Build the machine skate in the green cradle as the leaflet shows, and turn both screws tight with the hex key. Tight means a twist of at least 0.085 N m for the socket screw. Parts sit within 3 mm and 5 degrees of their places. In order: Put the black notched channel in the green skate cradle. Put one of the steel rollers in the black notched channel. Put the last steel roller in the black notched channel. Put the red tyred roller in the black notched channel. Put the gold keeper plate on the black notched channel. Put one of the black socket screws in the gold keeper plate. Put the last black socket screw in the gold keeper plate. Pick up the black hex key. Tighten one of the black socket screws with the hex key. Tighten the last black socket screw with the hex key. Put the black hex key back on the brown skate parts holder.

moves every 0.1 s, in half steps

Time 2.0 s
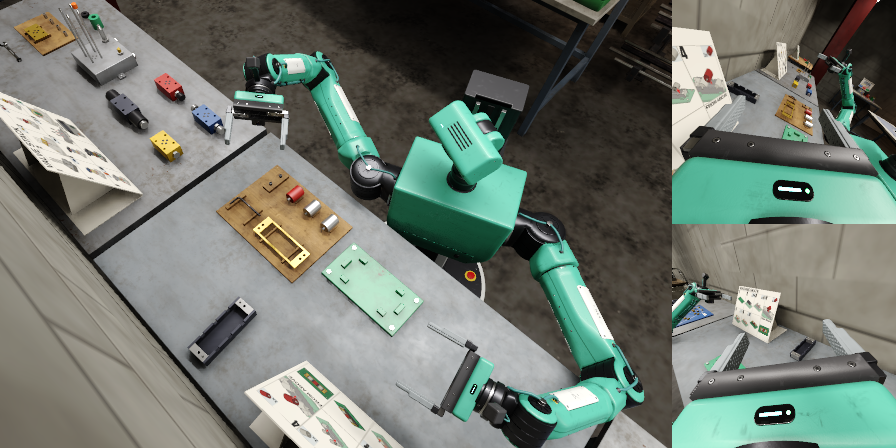C559 R462689411498508400401487501110e494740533 L541703301417506556552471580110e661751294

R502498502 L502498502
R502496502 L502496502
R504488500e498490500 L504488502e500492500
R504480500e500478500 L504478500e500482500
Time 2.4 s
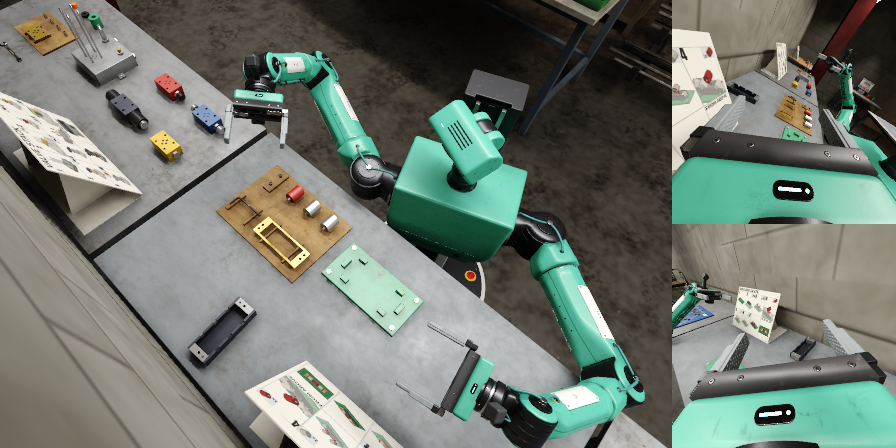C559 R462687411498508400401488501110e494740533 L541701302417506556552471580110e661750294

R504470502e500470500 L504470500e500470500
R502462502e500462500 L502462502e500464500
R502452502e498454498 L502452502e498456500
R504444502e496450496 L502446502e496452500
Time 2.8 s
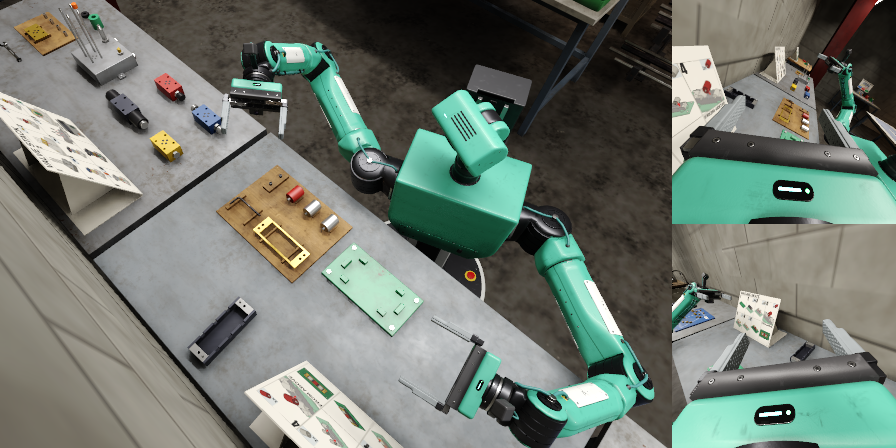C559 R462678411498508400401488501110e494732533 L540693301417506556552471580110e660743294

R504450502e496454498 L504452500e496458500
R502452500e498454498 L504454500e498458500
R502458500e498460500 L502458502e500460500
R504458502e500460500 L502458502e500460500
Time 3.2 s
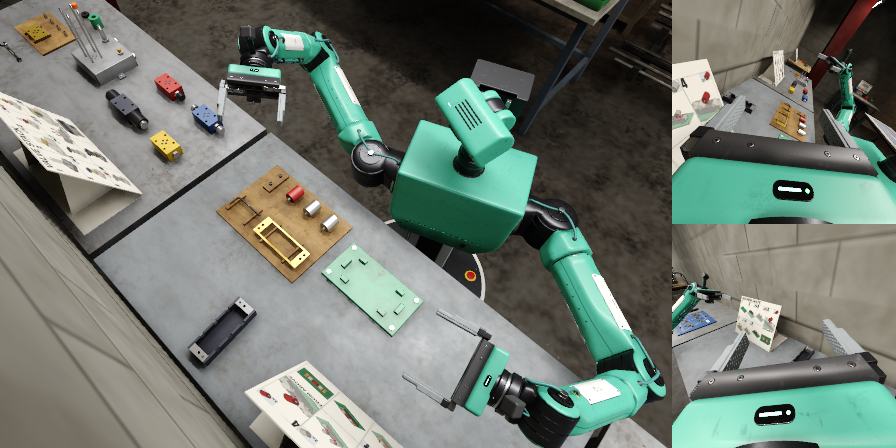C559 R462669411498508400401488501110e494722533 L540683301417506556552471580110e660733294

R504460502e500460500 L502460502e500462500
R504458502e498458500 L504458500e498460500
R502454502e498456500 L504454500e498458500
R502452502e498454498 L504452502e498456500
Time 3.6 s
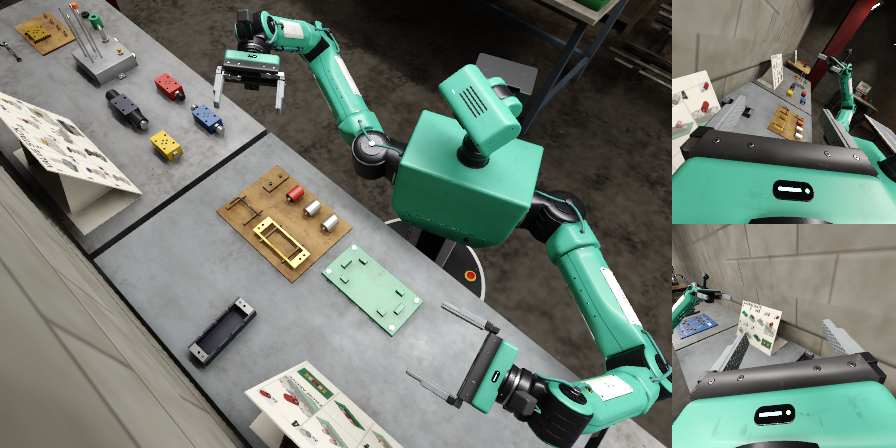C559 R462660411498508400401488501110e494713533 L541674301417506556552471580110e660724294

R504460502e500460500 L502460502e500462500
R504458500e500458500 L502460502e500460500
R502458500e498458500 L504458502e500460500
R502456502e498458500 L504456502e500458500
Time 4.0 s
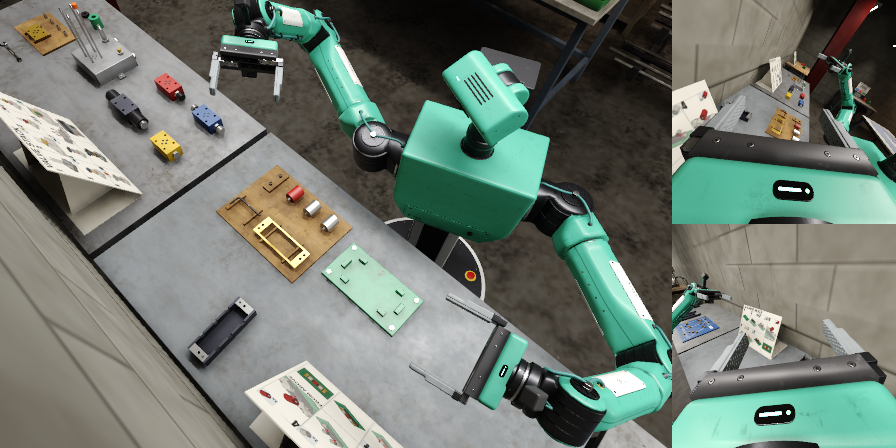C559 R462651411498508400401488501110e494704533 L541666301417506556552471580110e660716294

R504456502e498456500 L502456500e498458500
R504454502e500454500 L502456500e498458500
R504452502e500454500 L504454502e500456500
R504454502e498456500 L504456502e500458500
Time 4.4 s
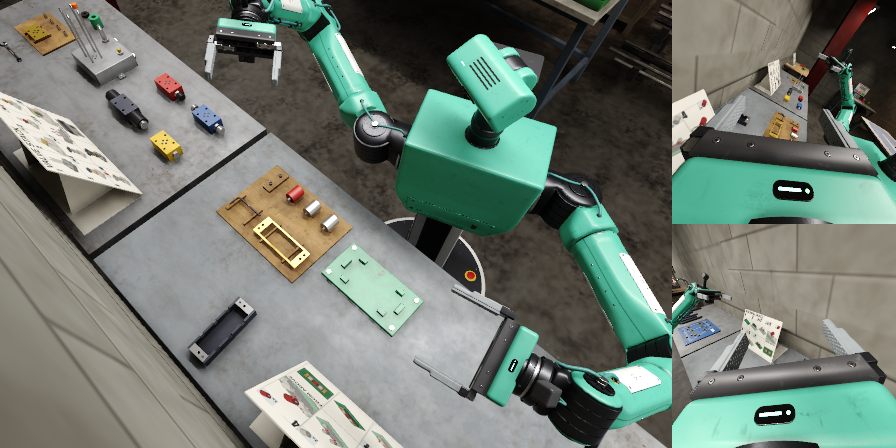C559 R462641411498508400401488501110e494695533 L540656301417506556552471580110e660706294

R504454502e498454498 L504452502e498456500
R502456500e498456498 L502454502e498458500
R502458500e498458498 L502458502e498460500
R504462502e498462500 L504462500e500464500
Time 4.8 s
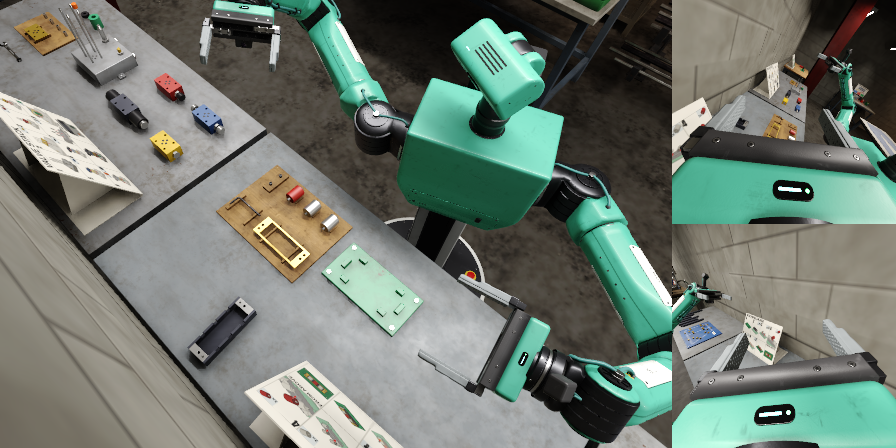C559 R462633411498508400401488501110e494686533 L540647301417506556552471580110e660697294

R504462502e500460500 L504462500e502462500
R504464502e500462502 L504464502e502464500
R504472502e500468502 L504472502e502470500
R504482502e500480500 L504482502e502482500
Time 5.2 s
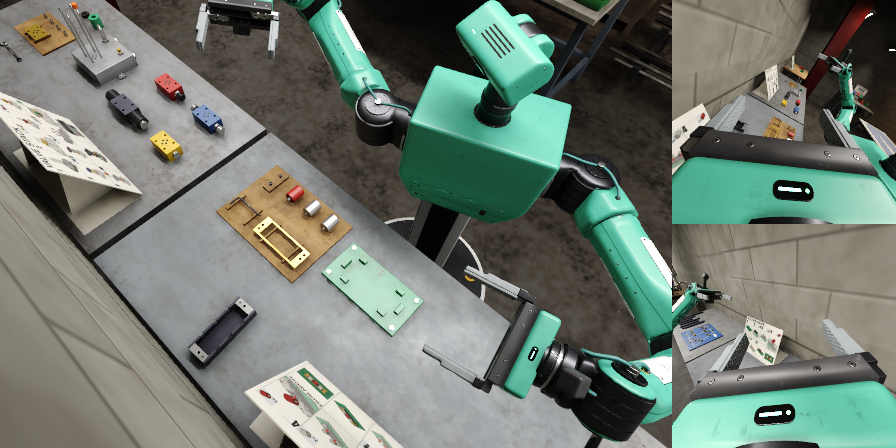C559 R462626411498508400401488501110e494679533 L541641301417506556552471580110e661689294

hold
hold
hold
hold
hold
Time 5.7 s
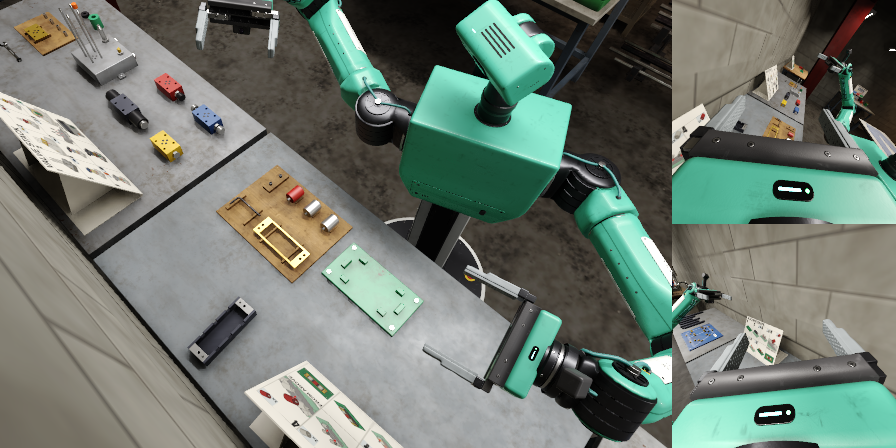C559 R462626411498508400401488501110e494678533 L540641301417506556552471580110e661689294

B497500495
B489500482
B479500466
L504494512 B470501451
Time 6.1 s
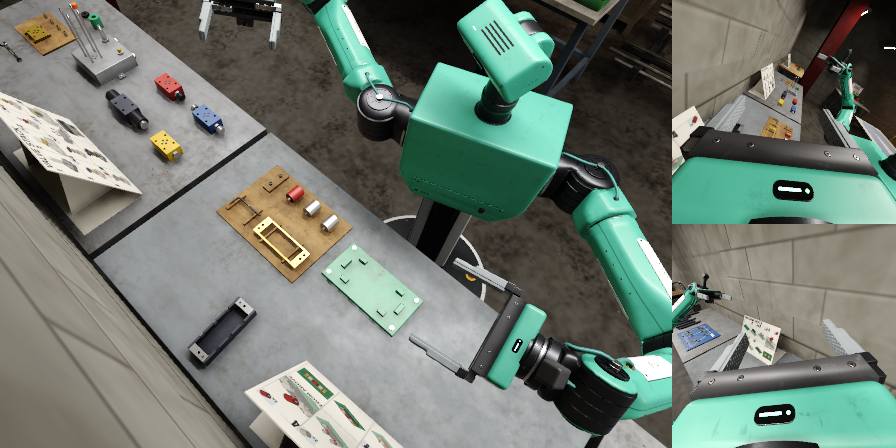C559 R463626421493508401401488506110e502678542 L535641307420506560556470577110e655689295

B464502440
B460502434
B460502433
R502498494 B463501437
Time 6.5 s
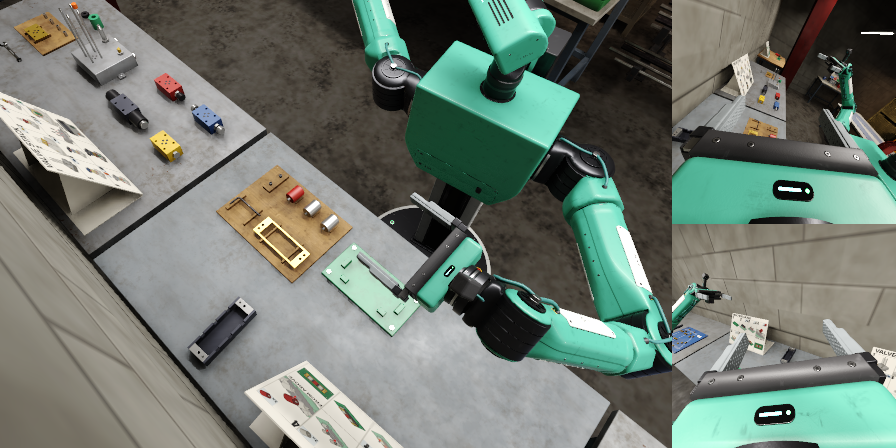C559 R471626463475508404404488524110e531678573 L521640337433507574569471566110e636689301

B468501446
B476501459
B486501476
hold
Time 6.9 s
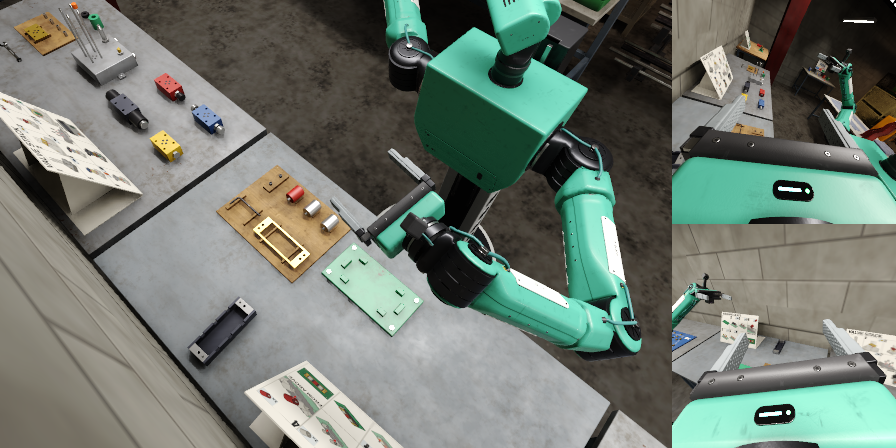C559 R480626488463508407408488536110e553678589 L515640357443507582577471557110e624689306

hold
hold
hold
hold
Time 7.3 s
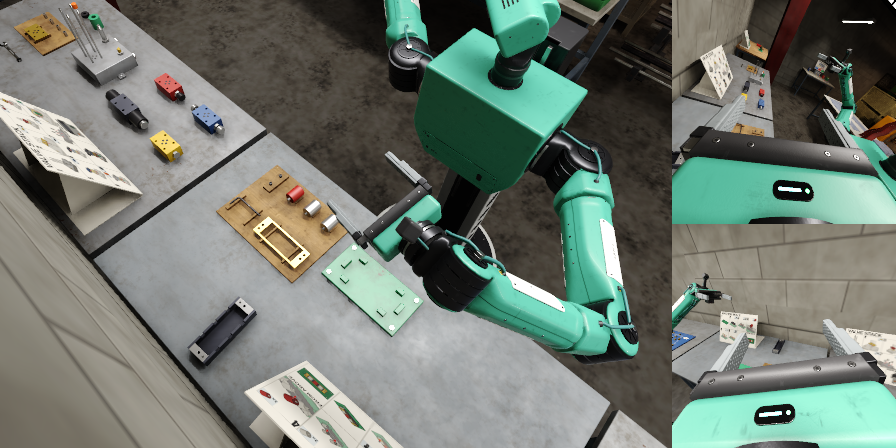C559 R479626486463508408408488536110e553678589 L514641356443506582577471556110e624689306

hold
hold
hold
hold
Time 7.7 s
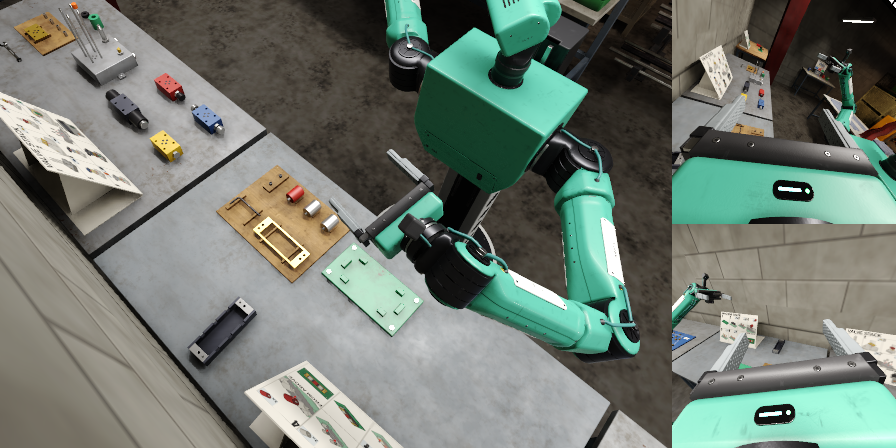C559 R480626487463508408408488536110e553678589 L514641356443506582577471557110e624689306

hold
hold
R502498500
R498500500500500498500
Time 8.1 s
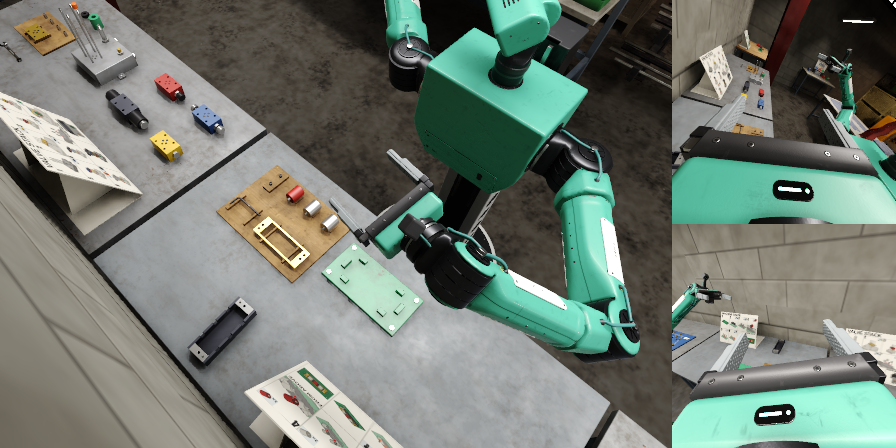C559 R480626487463508408408488536110e553678589 L514641356443506582577471557110e624689306

R490502500498500496500
R484504500498498496500e476508501
R476506499498498494500e464512501
R468510499498498492500e456512499
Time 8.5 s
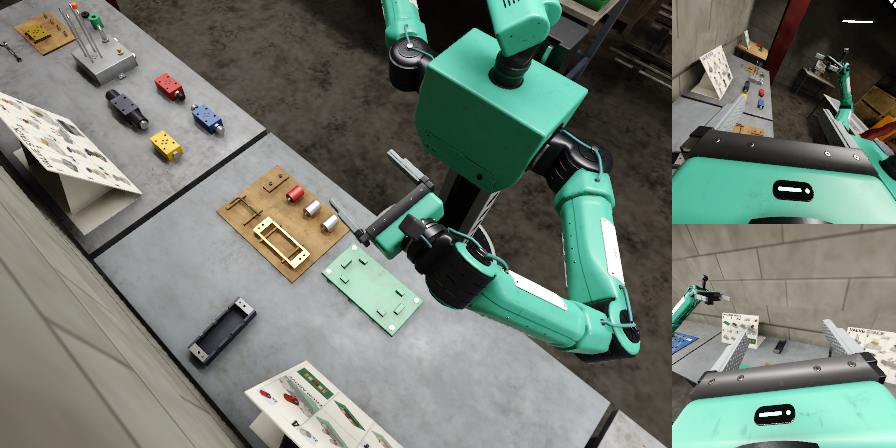C559 R476627487464508407407491535110e549679589 L514641356443506582577471557110e624689306

R462514497496496488500e452512497
R456518493496496486500e444514495
R448522491496496486500e438518493
R442528485498496484500e430518488
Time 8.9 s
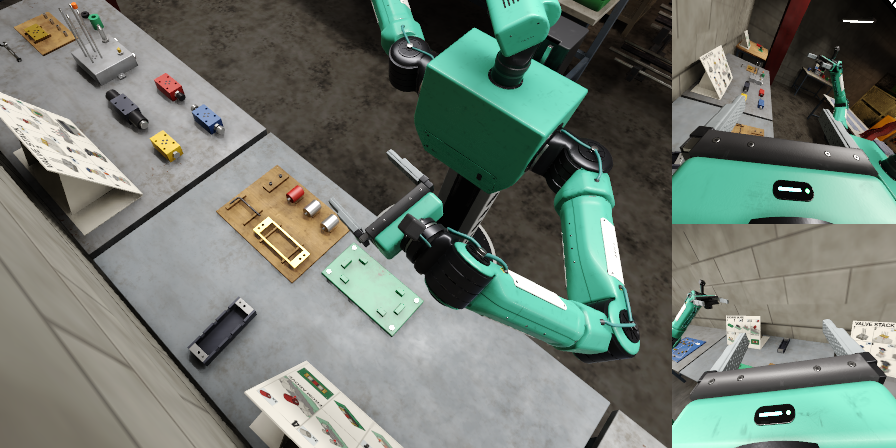C559 R466632485468509406405501533110e537682588 L514641356443506582577471557110e624689306

R436532479498496482500e426516484
R433538470498496480500e420516478
R429544462500496478500e413520472
R427550454503496476500e409522466
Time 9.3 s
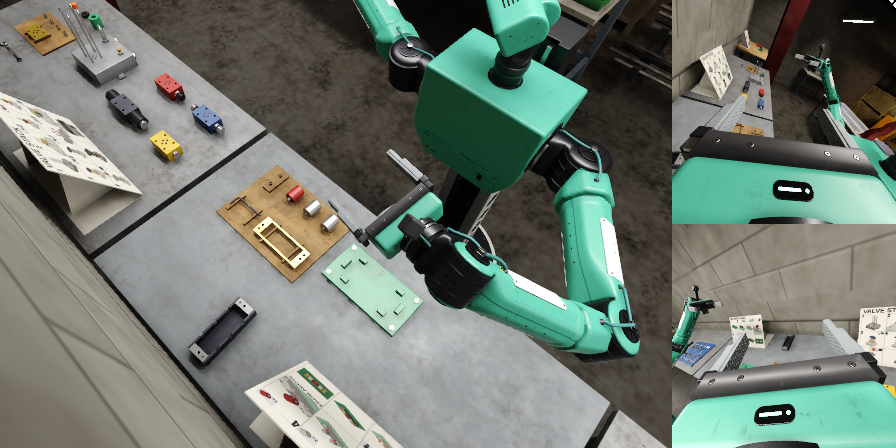C559 R451640479473513405406516529110e521687583 L514641356443506582577471557110e624689306

R425556442505496476500e407522460
R427564432507494474500e405522452
R430570422507494474500e407520446
R434578413511496474500e407520438
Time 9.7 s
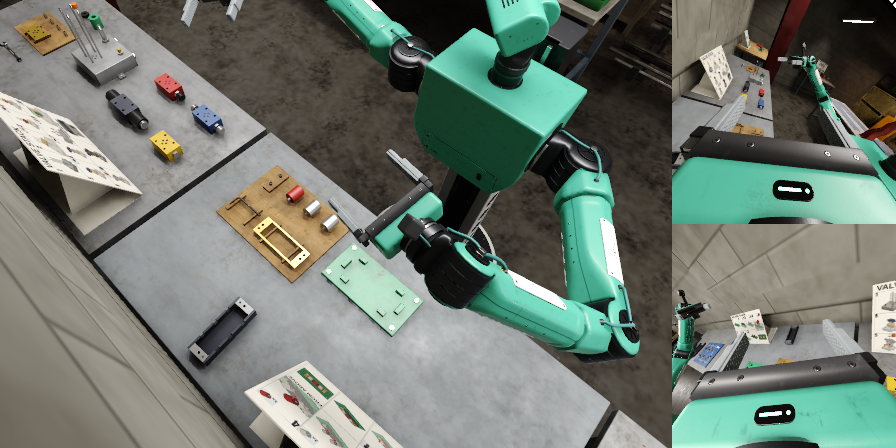C559 R434654465480522404409532526110e501691573 L514641356443506582577471557110e624689306

R438580403513496474500e406518428
R444584393515496474500
R455590385519496474500
R465594377521496476500e416516402 Le496500502
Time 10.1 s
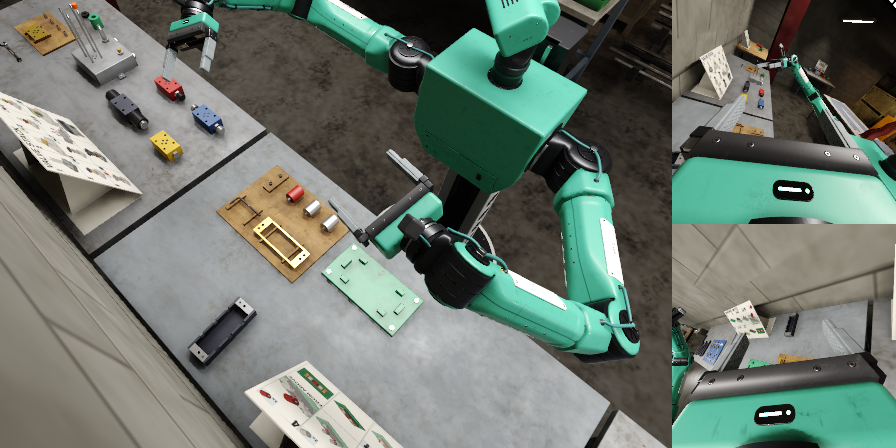C559 R422673443489535407416546527110e482695556 L514641356443507582577471557110e624689306

R473594373522496478500e420514396
R483592372524496481500e428508390 Le496500502
R493598370526498483500e436504389
R503592370528498487500
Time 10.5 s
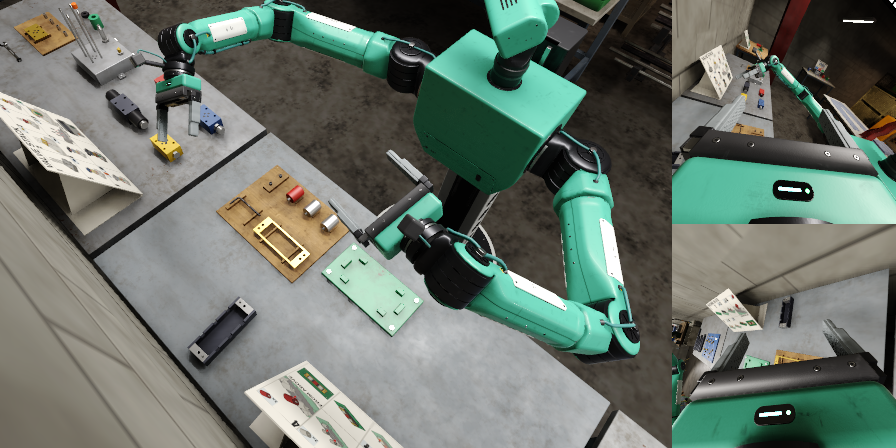C559 R417694415499552415422553534110e467697534 L514641356443507582577471557110e624688306

R513590372530498489500
R521590376530500493500
R525582383530502497500
R530578391530502499500
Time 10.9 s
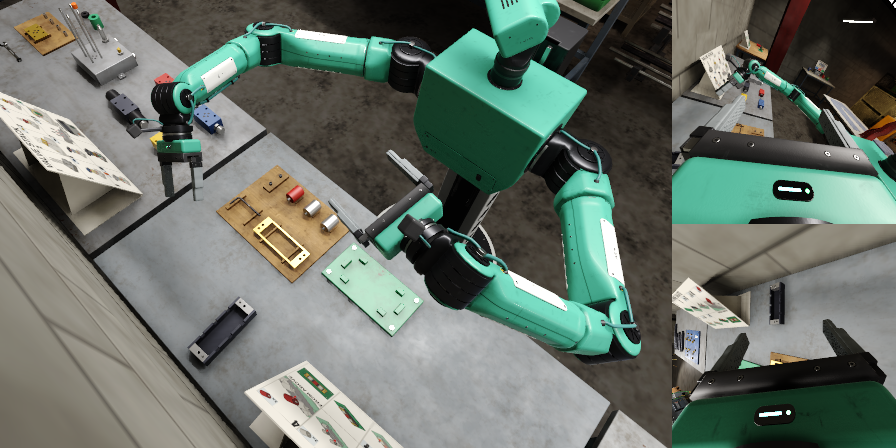C559 R420714389503570428425550545110e459698509 L514641356443506582577471557110e624688306

R534572397530502501500
R538566403528502505500
R538558411526502507500e500486388 Le498502500
R540552419526502509500
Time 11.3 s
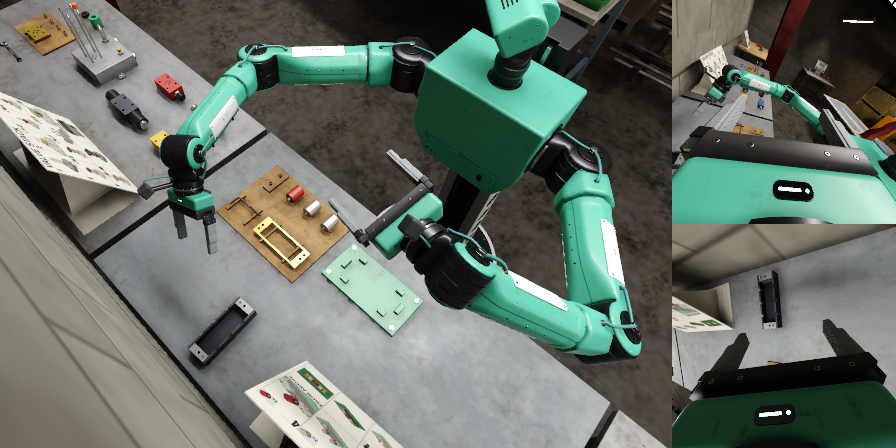C559 R427729368501583444425538555110e458696485 L514641356443506582577471557110e625688306

R538544425524502511500
R538542433522504512500
R533534439520504514500
R531526447518502514500
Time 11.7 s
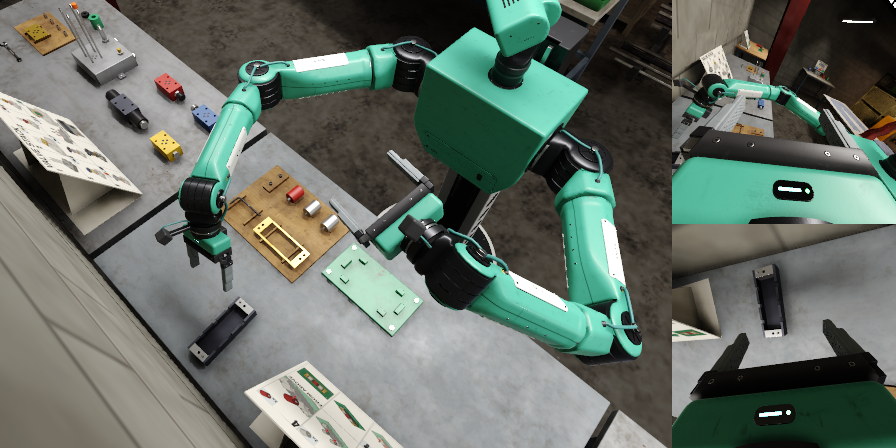C559 R435738353493591459424522561110e461694465 L514641356443506582577471557110e625688306

R531522453514502514500
R529518459512504512500
R525514465510504512500
R521510470510502510500
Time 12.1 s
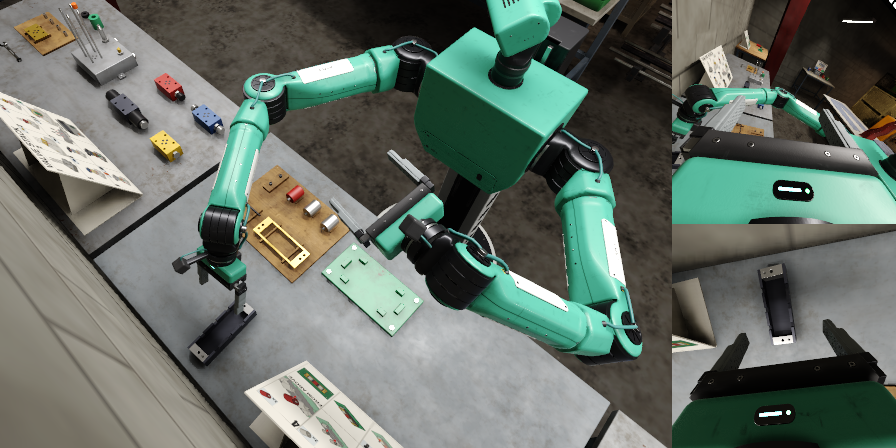C559 R441743343483593468424508564110e465693452 L514641356443506582577471557110e625688306

R517506476508502510500
R516504480504502508500
R512502486502500506500
R506500494502500504500
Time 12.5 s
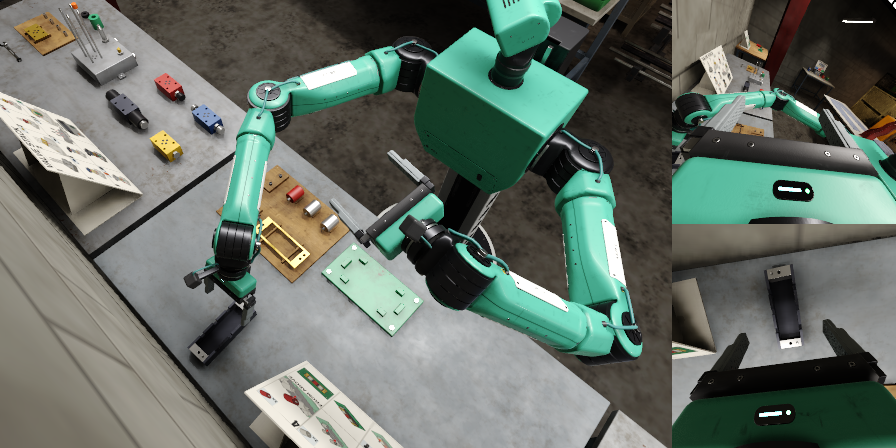C559 R444744339478593472424501565110e468692446 L514641356443506582577471557110e625688306

R504498498
hold
hold
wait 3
R502496504
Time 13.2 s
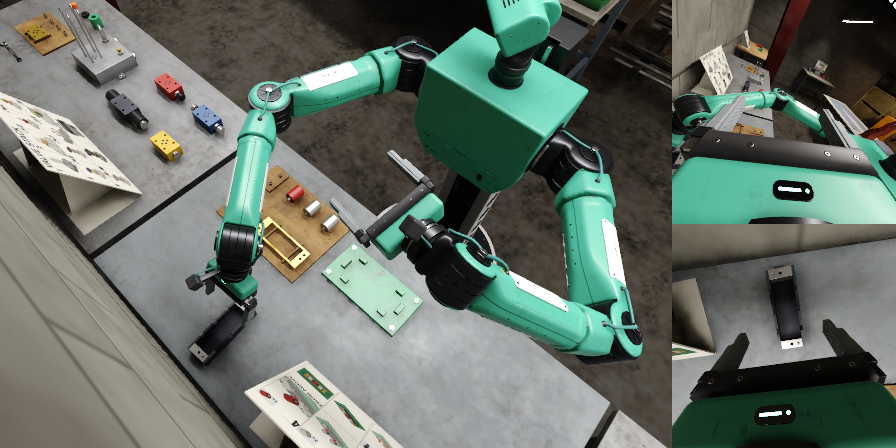C559 R444744338477593473424500565110e469692445 L514641356443506582577471557110e625688306

hold
R502496504
hold
hold
R498514498500500500468
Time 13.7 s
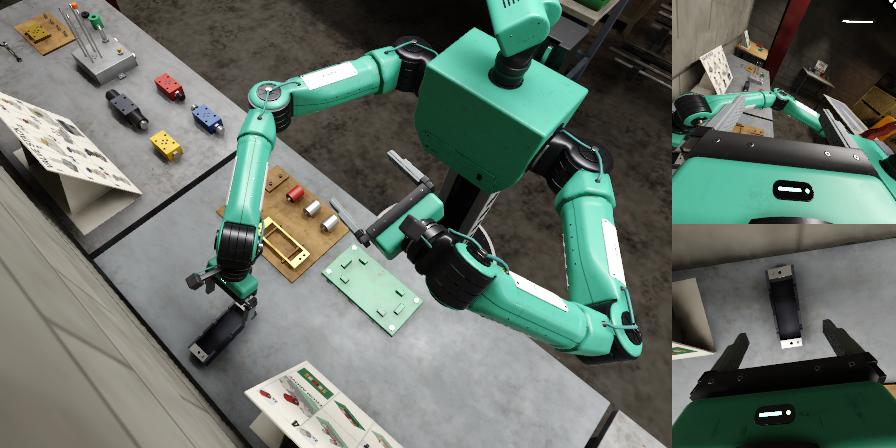C559 R444744338477593473424500565110e468691446 L514641356443506582577471557110e625688306

R494530494
R490542490
R490542488
R490542490
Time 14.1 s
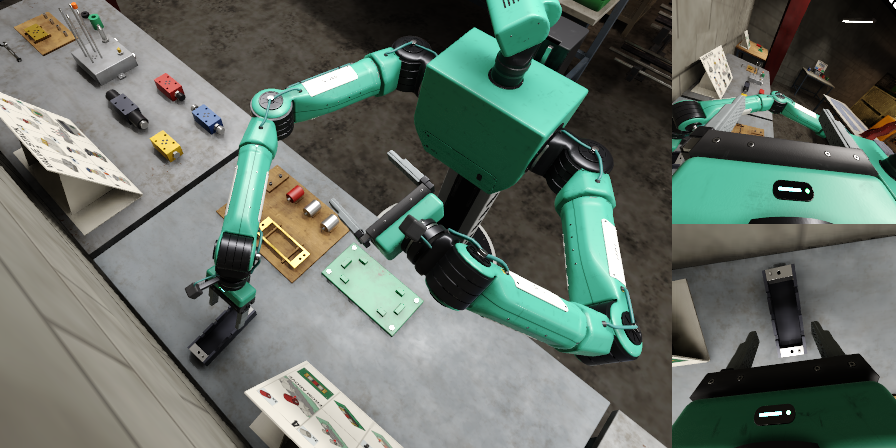C559 R442752336477593473424500565078e470696443 L514641356443506582577471557110e625688306

R492534492
R496520498
hold
hold
